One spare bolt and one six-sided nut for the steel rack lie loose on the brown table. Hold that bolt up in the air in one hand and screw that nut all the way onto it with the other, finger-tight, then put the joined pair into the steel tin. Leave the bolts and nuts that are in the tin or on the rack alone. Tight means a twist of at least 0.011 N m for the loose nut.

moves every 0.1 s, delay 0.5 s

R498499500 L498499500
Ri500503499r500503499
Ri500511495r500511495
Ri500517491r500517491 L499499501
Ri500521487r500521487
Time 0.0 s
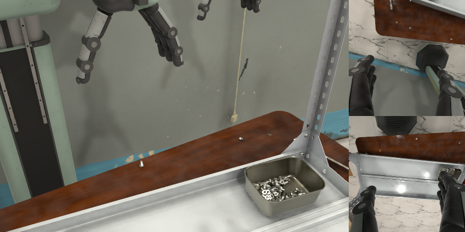C533 R483558376500600500585500553126t500425645i523574647m500574647r477574647e407473378 L531563466500600500415500447126t500576645i523426647m500426647r477426647e509475535

Ri500516489r500516489
Ri500511492r500511492
Ri500507495r500507495
hold
Ri500502498r500502498
Li500498499r500498499
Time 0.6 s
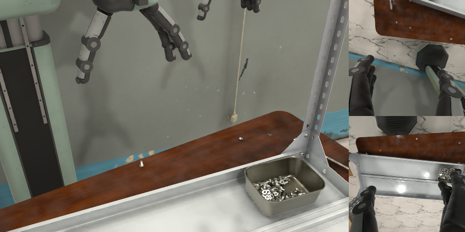C533 R483558376500600500585500553126t500424645i523595635m500574647r477595635e407473378 L532563466500600500415500447126t500576645i523426647m500426647r477426647e509475535

Ri500501499r500501499 Li500490495r500490495
Ri500502498r500502498 Li500486493r500486493
Li500480489r500480489
Ri500504496r500504496 Li500485491r500485491
Ri500504496r500504496 Li500487491r500487491
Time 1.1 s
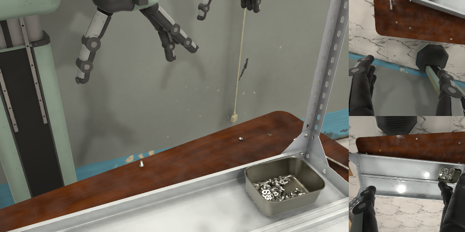C533 R483558376500600500585500553126t500424645i523600631m500574647r477600631e407473378 L532563466500600500415500447126t500576645i523426646m500426647r477426646e509475535

Li500491493r500491493
hold
Ri500503497r500503497
R492498503498503500500t500504500m500496500 L495504498499497500500t500496500m500504500e501499498
R483496507495507500500t500507500m500493500 L490512494498492501500t500493500m500508500e502498495
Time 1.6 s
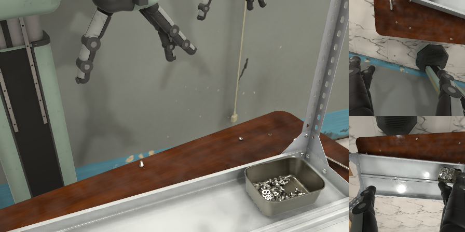C533 R483558376500600500585500553126t500424645i523599632m500574647r477599632e407473378 L532563466500600500415500447126t500576645i523403634m500426647r477403634e509475535

R474494511492511500500t500510500m500490500e486483501 L485520492498487502500t500490500m500510500e507504495
R468493513491513501500t500510500m500490500e484478507 L482526489497484503500t500489500m500510500e513515496
R463492514491515501500t500509500m500490500e483476509 L481529488496483503500t500491500m500510500
R460490514491516500500t500508499m500490499e479474511 L482529487496482503500t500492500m500510500
R454488512493516500500t500506499m500489499e473475507 L482528486497482503500t500494500m500511500
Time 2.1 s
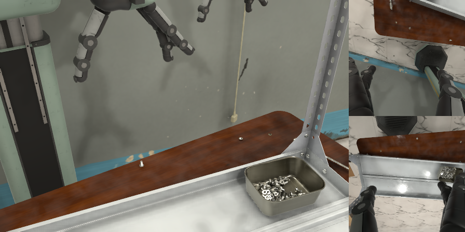C533 R478557377500600495588503547120t500430645i523599633m500568647r477599633e405471377 L529567464499600498420498440121t500571645i523398630m500432647r477398630e510474535

R449486509495516499500t500506500m500489500e467481498 L482527487497482502500t500494499m500511500
R447485506499514496500t500507500m500489498e457487486 L483526486497482502500t500494499m500511498
R447484504503512494500t500508500m500489494e446492477 L484524486497482502500t500493499m500511493
R447483501507509492500t500509500m500489489e433500472 L484523485497482502500t500492500m500511489
R447483499511506490500t500509499m500490487e422510470 L485523486497482502500t500491499m500511486
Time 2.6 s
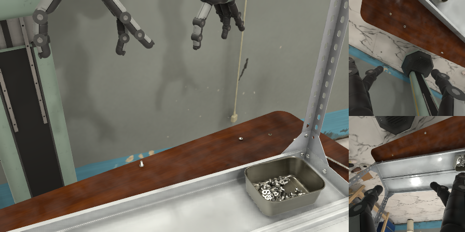C533 R457552384497598479598508519092t500442645i523599633m500552646r477599633e392457380 L520584457495599491445490417092t500558646i523398630m500448647r477398630e518485533

R450484498514504489500t500509496m500490490e415520471 L486522486498482502500t500491496m500510490e513552495
R457487498515502489500t500509493m500490495e420528478 L487518485498482502500t500491493m500510495e511575495
R465490498514501490500t500509490m500490498e429535482 L488516485499483502500t500491490m500510498e507579490
R473493499512500491500t500509487m500490499e444536487 L489511487500486501500t500490487m500510499e505556483
R477494499511500492500t500509490m500489500 L490508487501488500500t500490490m500505500e506531478
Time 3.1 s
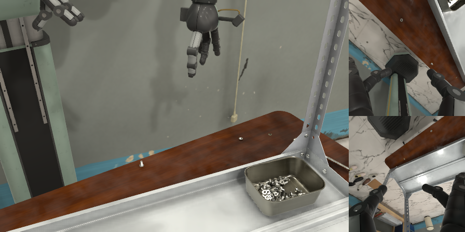C533 R429543384509599489600491501063t500452645i523599633m500533634r477599633e357455367 L512598448494599484477483404063t500548645i523398630m500467634r477398630e525501529

R481496499510500493500t500509494m500495500 L489506488501489501500t500491494m500505500e507512479
R486497499508500494500t500507498m500495500 L489504489501491501500t500493498e507504479
R489498500507500495500t500506500 L490503491502492500500t500494500e508500478
R490498501506500496500t500506501 L491503492502492500500t500494501e508497478
R490499500507500495500t500507500 L491502491502492500500t500494500e507499476
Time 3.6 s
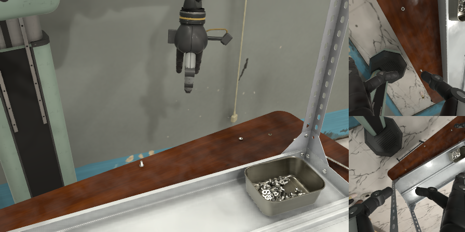C533 R414539383525596510597475496036t500466631i523599633m500520631r477599633e321472359 L507605441496598482503482402037t500533631i523398630m500479630r477398630e530531523

R488499500508500494500 L487503489503491501500t500495500e508496470
R487499500509501493500t500505500 L483504486503490501500t500496500e508492462
R486499501510500493500t500505500 L481504484504488500500t500499499m500504498e508494457
R486500501512500491500t500502500 L479506483505486500500t500500499m500500501e505497450
R486502502515501490500t500501498i500503497m500496498r500503497 L477509481505484500500t500500499m500501500e501495443
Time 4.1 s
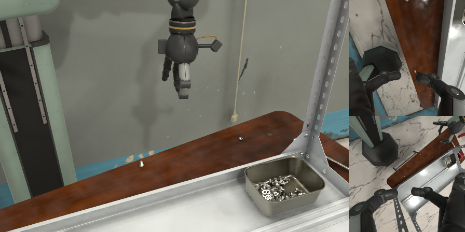C533 R407538383536590525593465491021t500477629i523599633m500515631r477599633e307484359 L501607434497599485521486403024t500523629i523398630m500482630r477398630e534531511

R487504503516501490500t500501500i500504496m500501500r500504496 L477510481505483500500t500498501m500498501e498494445
R489505503516502489500t500502500m500501500 L479510482505482500500t500498501m500499500e496491450
R492506504516502489500i500504496r500504496 L482511484504481500500e493488454
R495506505516502491500 L486511487503482500500e492489463
R499508506517503491500 L489518490503485501500e492493470
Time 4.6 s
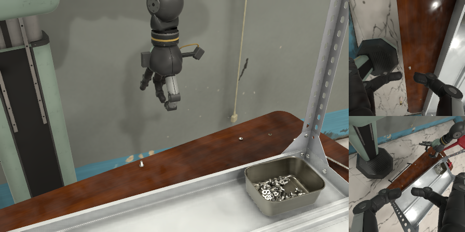C533 R400538383550575543587454481015t500481629i523598633m500514630r477598633e291501365 L490611424500600492546493411021t500521628i523398630m500483631r477398630e537528486

R501510506517503491500 L493527493502489501500e492496475
R504511506516503492500i500504496r500504496 L497528496501494500500e495499483
R507512507516504493500r500506494 L500523499e497504491
R509513508517505493500 L500514501
R511514507517505493500
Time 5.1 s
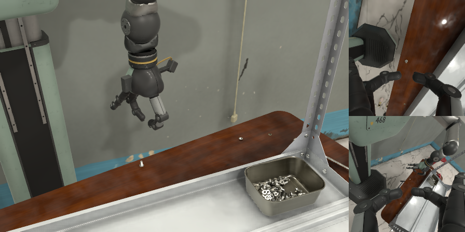C533 R397542385563551559577448463015t500483629i523598633m500515630r477598633e280518375 L482618417500600500570500428020t500520629i523398630m500482631r477398630e534523463

R515516507517505494500i500504496r500504496
R519518507518505495500
R521517506518505496500
R523518507517506496500e521500472 Le500500501
R527519507517506496500i500504496e529509468
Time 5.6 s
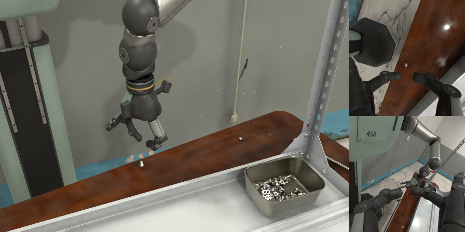C533 R402548388572521566567453442015t500483629i523598633m500515630r477599632e277524379 L481628415500600501574500432020t500520629i523398630m500482631r477398630e532524457

R531520507518506497500r500504496e535519465
R536523507520507497500e542530464
R538523506519507498500
R539522505518506498500i500504497r500504496
R541522505518506498500
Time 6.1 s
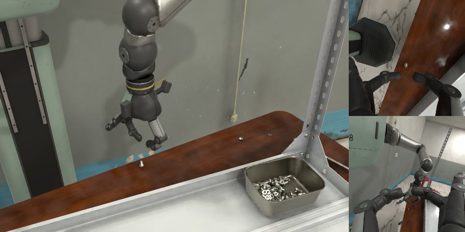C533 R414558391579494562558471424015t500483629i523597634m500515630r477598633e287523367 L481628415500600501574500432020t500520629i523398630m500482631r477398630e532524458

R544522505518506499500
R547522504518506500500i500504496r500504496
R549523503518507500500e550551506
R548522503517507500500i500504497r500506494e548549512
R539517503514505500500i500502498e537539515
